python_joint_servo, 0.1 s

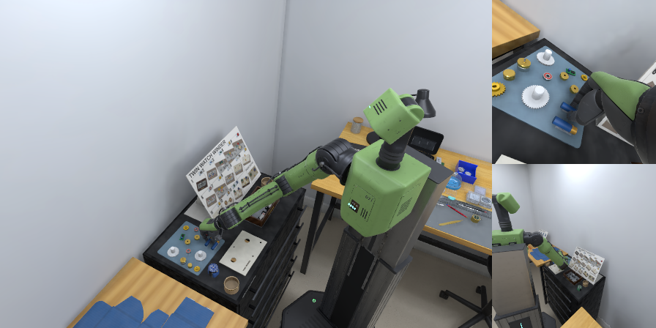R joints -4 36 95 -79 75, 414 -460 901, 0 0 -100, 37 -93 0, 2, tips 15 34 124, 16 58 126, 6 44 69, -10 40 61. Torso joints 856. Base. Camera 862 370 2147, -46 -60 -66, -80 60 2
arm.servo_j([-0.079, 0.620, 1.663, -1.372, 1.305])
arm.gripper.move(0.002)
arm.move_thumb(0.015, 0.034, 0.124)
arm.move_index(0.016, 0.058, 0.126)
arm.move_middle(0.006, 0.044, 0.069)
arm.move_ring(-0.010, 0.040, 0.061)
torso.move(0.856)
base.move(0.000, 0.000, 0.000)

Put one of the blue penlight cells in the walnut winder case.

arm.servo_j([-0.079, 0.619, 1.663, -1.374, 1.304])
arm.gripper.move(0.000)
arm.move_thumb(0.016, 0.045, 0.121)
arm.move_index(0.018, 0.046, 0.121)
arm.move_middle(0.006, 0.044, 0.067)
arm.move_ring(-0.010, 0.040, 0.060)
